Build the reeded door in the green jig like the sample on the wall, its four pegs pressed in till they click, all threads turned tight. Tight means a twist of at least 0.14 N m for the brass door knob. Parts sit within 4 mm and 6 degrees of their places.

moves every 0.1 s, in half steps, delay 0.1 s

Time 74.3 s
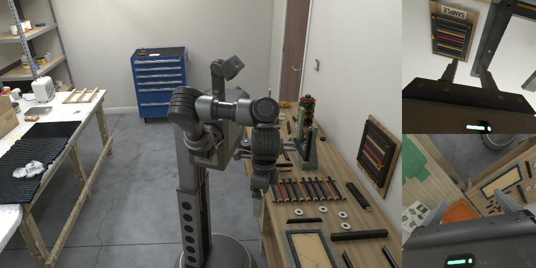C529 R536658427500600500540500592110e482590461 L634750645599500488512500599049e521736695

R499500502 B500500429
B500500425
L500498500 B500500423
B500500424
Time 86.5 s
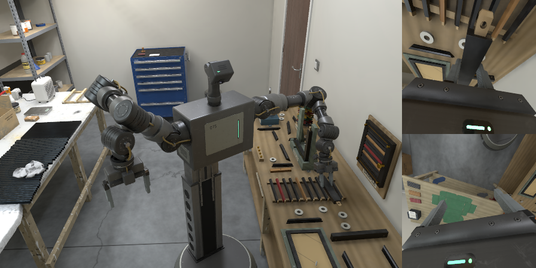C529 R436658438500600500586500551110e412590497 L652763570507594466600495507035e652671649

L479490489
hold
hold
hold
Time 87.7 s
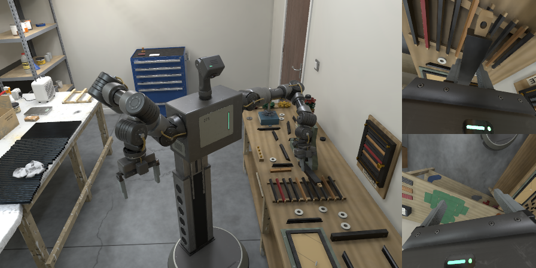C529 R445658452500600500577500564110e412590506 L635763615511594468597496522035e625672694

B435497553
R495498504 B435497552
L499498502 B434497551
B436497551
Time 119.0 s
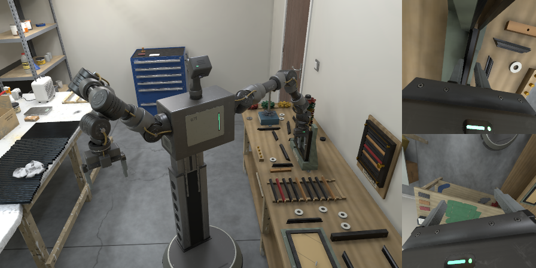C529 R413657460500600500586500550110e389590519 L655771686500598480400500499026e617648689

L468414522
L457410514
L445414494
L440426469e447420511
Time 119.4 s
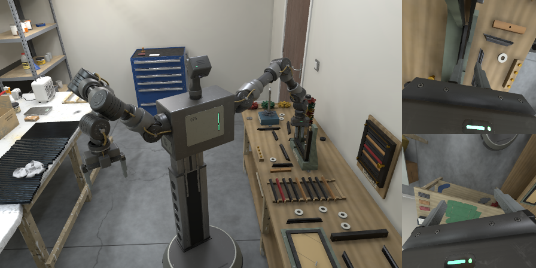C529 R413658460500600500586500550110e389590519 L648752689501598480400501499026e606629693

L440442442e455436504
L444462421e471452496
L451480409e487470491
L464496405e506490489
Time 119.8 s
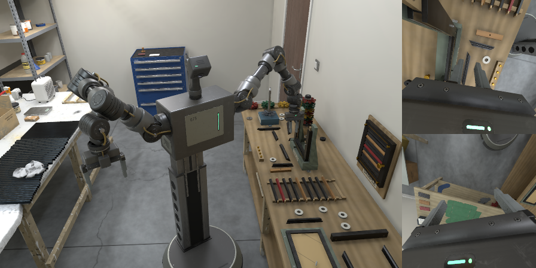C529 R412658460500600500586500550110e389590519 L635741675501598480400501499026e599618693

L473510400
L483520399
L492528399
L503536400
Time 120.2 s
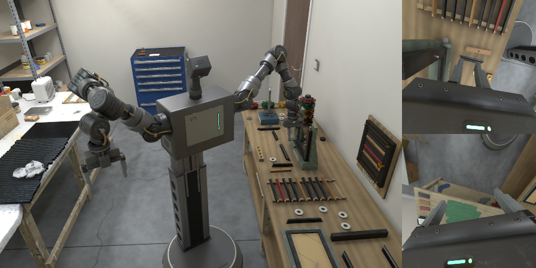C529 R413658460500600500586500550110e389590519 L629743653500598480400500499026e607623689

L512542403
L521546407
L527552410
L535554417
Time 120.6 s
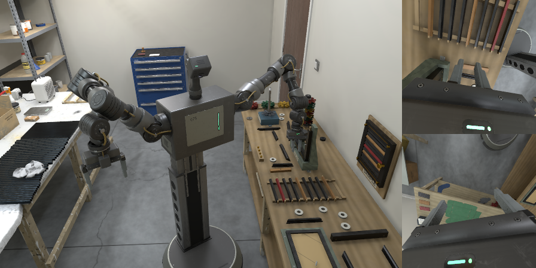C529 R413658460500600500586500550110e389590519 L632753632500598480400500499026e621639682

L541556422
L546558425
L552560430
L558560436
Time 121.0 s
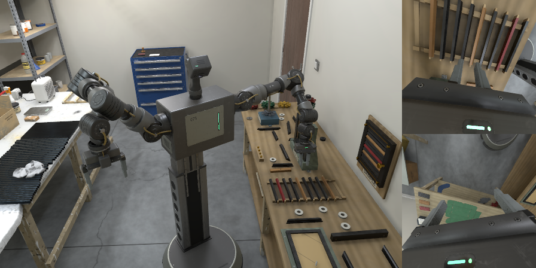C529 R413658460500600500586500550110e389590519 L642766614500598480400500499026e629661673

L563562440
L564560446
L565558453
L559550461
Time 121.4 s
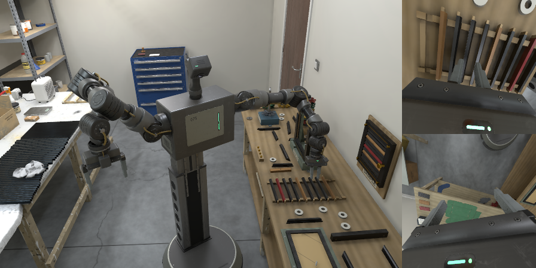C529 R413658460500600500586500550110e389590519 L656780602500598479400499499026e633681660

L544536471
L527522483
L512508495
hold
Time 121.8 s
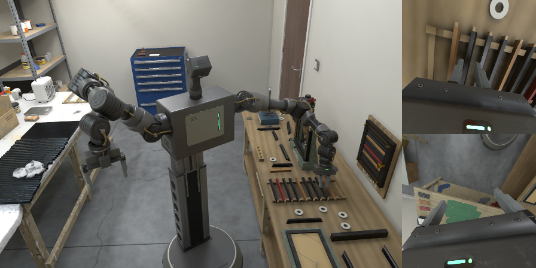C529 R413658460500600500586500550110e389590519 L664787596500598480400499499026e633688653

hold
hold
hold
hold
L500500500
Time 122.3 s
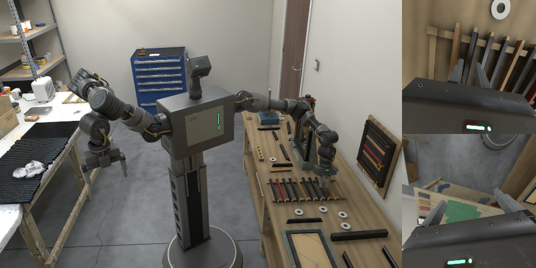C529 R413658460500600500586500550110e389590519 L664787596500598480400500499026e633688653

hold
L502502501
hold
L500500500
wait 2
L496518503
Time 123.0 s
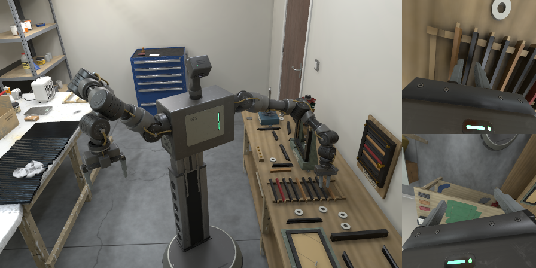C529 R413658460500600500586500550110e389590519 L664787596500598480400500499026e633688653

L495536504
L496542503
L497536501
L499522502
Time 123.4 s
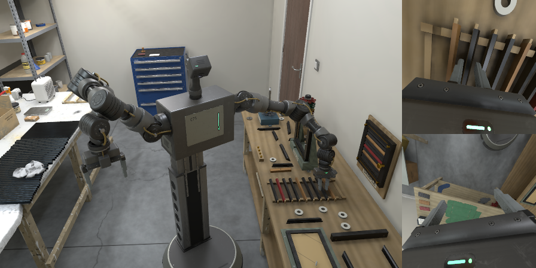C529 R413658460500600500586500550110e389590519 L663794597500598480400500499026e632692651

hold
hold
L498498499500500500474
hold
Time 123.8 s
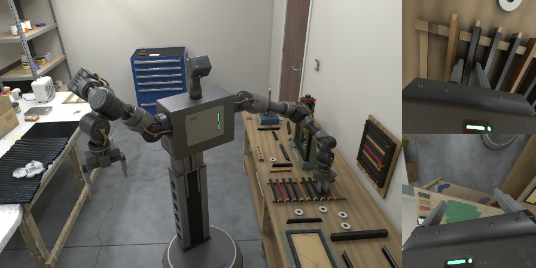C529 R413658460500600500586500550110e389590519 L663796597500598480400500499026e632693651

hold
hold
L500496500
L502478501
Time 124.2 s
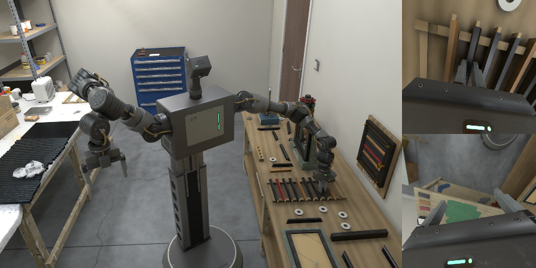C529 R413658460500600500586500550110e389590519 L663796597500598480400500499013e632693651

L502460501
L500454500
L499460502
L500476500
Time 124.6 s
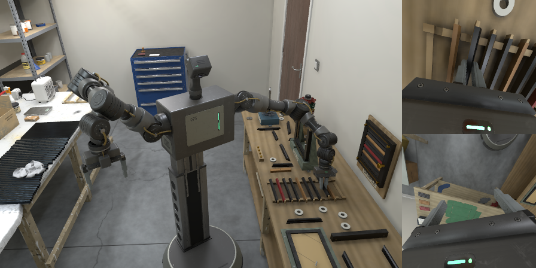C529 R413658460500600500586500550110e389590519 L663788597500598479400500499013e633687654

L500492500
hold
hold
L487480507
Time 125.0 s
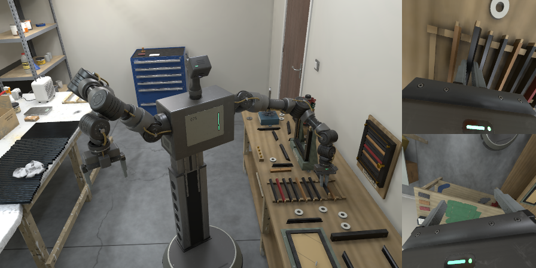C529 R413658460500600500586500550110e389590519 L663786597500598480400500499013e633687654

L473456517
L462436530
L454424537
L453420543
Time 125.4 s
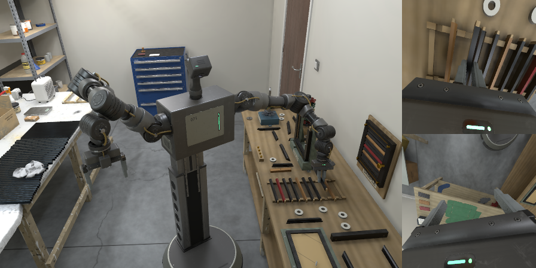C529 R413658460500600500586500550110e389590519 L657776601501598480400501499013e632674664

L454418548
L458418550
L461422557e468410553
L463424562e460410551
